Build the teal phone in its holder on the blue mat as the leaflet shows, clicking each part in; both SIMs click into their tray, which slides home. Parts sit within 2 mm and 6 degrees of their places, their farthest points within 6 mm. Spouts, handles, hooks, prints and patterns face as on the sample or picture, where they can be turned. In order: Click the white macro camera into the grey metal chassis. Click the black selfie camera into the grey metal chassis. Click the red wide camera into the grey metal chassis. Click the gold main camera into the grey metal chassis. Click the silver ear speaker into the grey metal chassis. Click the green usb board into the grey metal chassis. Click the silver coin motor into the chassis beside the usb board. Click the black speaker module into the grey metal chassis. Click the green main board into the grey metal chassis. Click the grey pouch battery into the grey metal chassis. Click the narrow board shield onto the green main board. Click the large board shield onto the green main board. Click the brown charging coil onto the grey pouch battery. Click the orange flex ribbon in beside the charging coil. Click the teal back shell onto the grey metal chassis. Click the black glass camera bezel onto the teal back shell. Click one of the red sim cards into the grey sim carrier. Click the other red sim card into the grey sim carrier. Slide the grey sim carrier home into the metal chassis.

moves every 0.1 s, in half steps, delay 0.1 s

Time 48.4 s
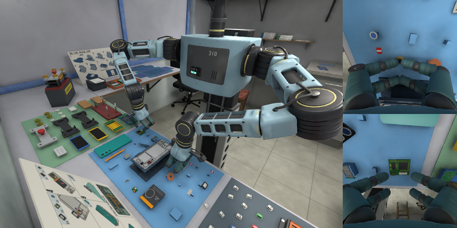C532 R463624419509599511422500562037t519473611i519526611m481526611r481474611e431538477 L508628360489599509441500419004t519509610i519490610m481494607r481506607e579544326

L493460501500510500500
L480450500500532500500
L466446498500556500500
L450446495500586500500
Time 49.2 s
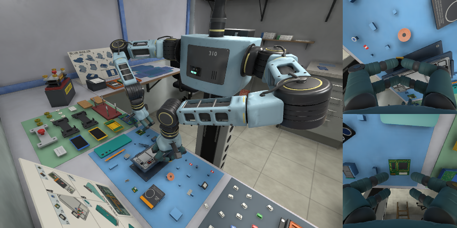C532 R463624419509599511422500562037t519473611i519526611m481526611r481474611e431537477 L494614359499599514401501484004t519509610i519490610m481494607r481506607e565538328

L430494480501630503500
L437498479499618502500
L445498482499602502500
L461500485499574502500
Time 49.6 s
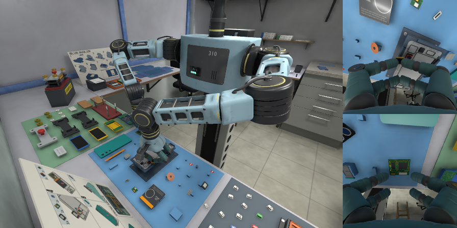C532 R463624419509599511422500562037t519473611i519526611m481526611r481474611e431537477 L483613355508599513413500549004t519509610i519490610m481494607r481506607e553540335

L476502489499546502500
L492504494499522502500
L499506497
hold
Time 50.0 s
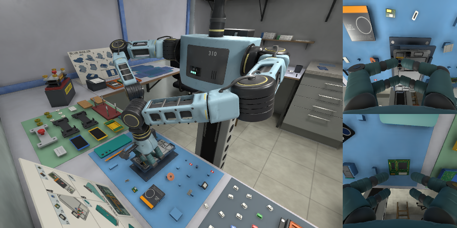C532 R463624419509599511422500562037t519473611i519526611m481526611r481474611e431537477 L480614354510599511425500566004t519509610i519490610m481494607r481506607e549541337

L502504501
hold
hold
hold
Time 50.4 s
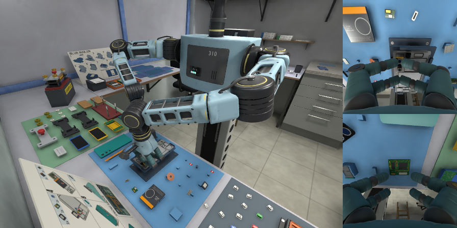C532 R463624419509599511422500562037t519473611i519526611m481526611r481474611e431537477 L480615354509599511425500566004t519509610i519490610m481494607r481506607e549541337

L502502501
L502506501498502499500
L502508501
L502508501
hold
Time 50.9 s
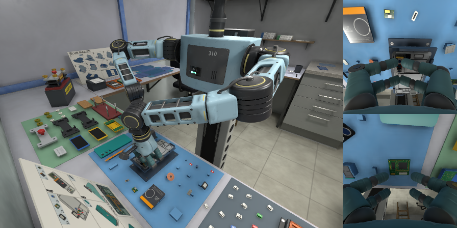C532 R463624419509599511422500562037t519473611i519526611m481526611r481474611e431537477 L480616354510599510425501567004t519509610i519490610m481494607r481506607e548542338

L503504499
L504508500
L504514502
L504518502
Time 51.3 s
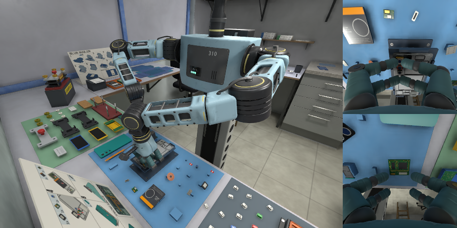C532 R463624419509599510422500562037t519473611i519526611m481526611r481474611e431537477 L480617354510599510425501567004t519510609i519490609m481494607r481506607e548542338

L504524502
L503526499
L503528499
hold
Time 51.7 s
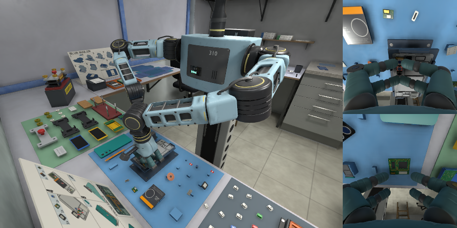C532 R463624419509599510422500562037t519473611i519526611m481526611r481474611e431537477 L480617354508599509425500567004t519509607i519489607m481494607r481506607e548543338

hold
L504516500502500496500
L504508500
L504500500
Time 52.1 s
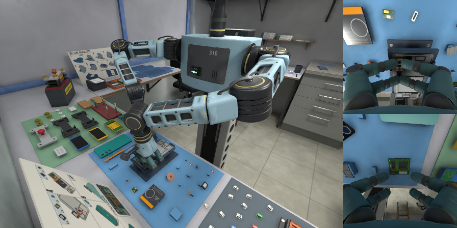C532 R463624419509599510422500562037t519473611i519526611m481526611r481474611e431538477 L480618354508599508425500567004t519509607i519489607m481494607r481506607e548543338

L504496500t500496499i500507497m500504497r500496497
L504494500t500499499i500502498m500501499r500499499
Lt500501499i500498499m500499500r500501500
Lt500503499i500496499m500497500r500503500
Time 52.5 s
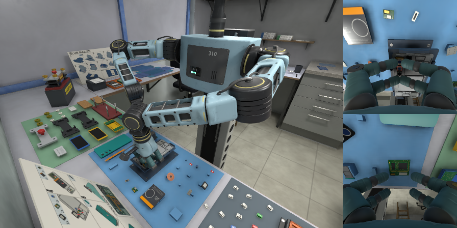C532 R463624419509599511422500562037t519473611i519526611m481526611r481474611e431538477 L480617354509599509425501567004t519510608i519489608m481494607r481506607e548542338

Lm500497500r500503500
Lt500502501i500499501m500494501r500506501
Lt500502501i500500501
L502498501t500502501i500500501m500496501r500504501
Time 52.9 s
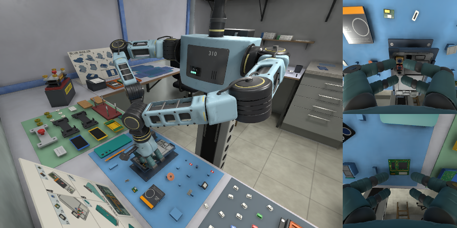C532 R463624419509599511422500562037t519473611i519526611m481526611r481474611e431537477 L480617354510599509425501567010t519513608i519486608m481488608r481512608e548542338

L502496501t500501501
L502492501t500501501
Rt500504498i500496498m500496498r500504498 L503488499
R502494496500502500500t500510498i500490498m500490498r500510498 L503484499
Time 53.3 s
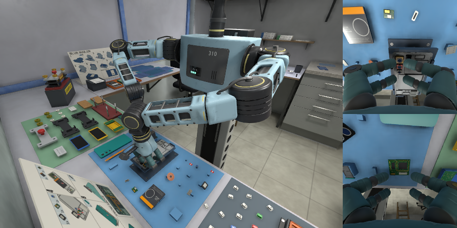C532 R463624419509599511422500562035t519474610i519526610m481526610r481474610e431537477 L480616354510599509425501567012t519514609i519486608m481486609r481514609e548542338

R500488489t500510499i500490499m500490499r500510499 L503482497t500502500i500498500m500498500r500502500
R499474469499506502500t500512499i500488499m500488499r500512499 L510474483
R498460445496510505500t500504497i500493496m500493496r500507496 L520470461500502500500
R496448411495514507500t500504500i500496500m500496500r500504500 L535470426
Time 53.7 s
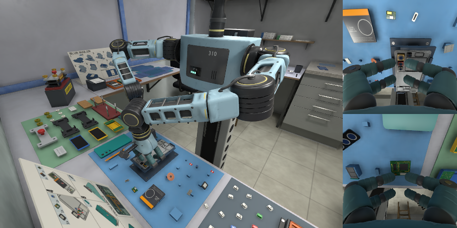C532 R463622416509599510423500564012t519486609i519515609m481515609r481485609e431537476 L480613353510599509425501567015t519516609i519485609m481485609r481515609e549541337

R493444381492520508500t500504498i500494497m500494497r500506497 L548476397500504500500
R491446358491522509500t500509494i500487491m500487491r500513491 L557490376502506501500
R491452343489526510500t500502499i500497499m500497499r500503499 L561502367502506501500
R491464338489526510500t500504499i500493497m500493497r500507497 L560518369500506500500
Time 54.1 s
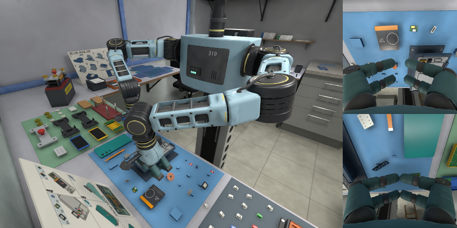C532 R461613397505600506430499572000t519493605i519506604m481506604r481494604e432534464 L487610336510599510427500568016t519516609i519484609m481485609r481515609e556539333

R490480336488526512500t500497504i500505505m500504505r500496505 L557526381500506500500
R489500338488526512500m500504504r500496504 L544528410
R487518337488528512500 L530522441
R488536344490526513500 L516514470498502499500
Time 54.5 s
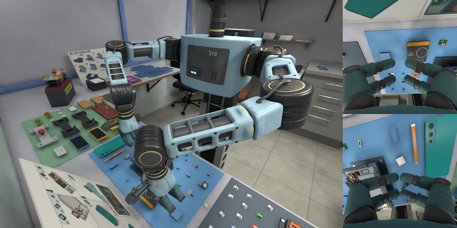C532 R458611367499600500443499582003t519490609i519510608m481510609r481491609e440536439 L496614317510599510429500571016t519516609i519484609m481485609r481516609e563541330

R489548353490524513500
R490554375490520513500
R491554402491516511500
R493544438494512508500
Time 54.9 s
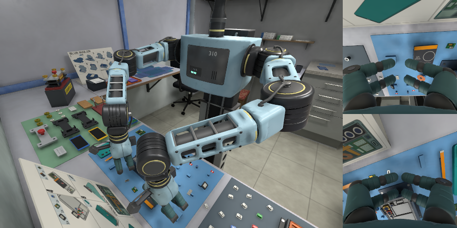C532 R456618347494600498453499588004t519490609i519510609m481510609r481490609e451541424 L497615315510599510430500571016t519516609i519484609m481485609r481516609e563541330

R496532465
R498520486
R497514497497500503500
hold
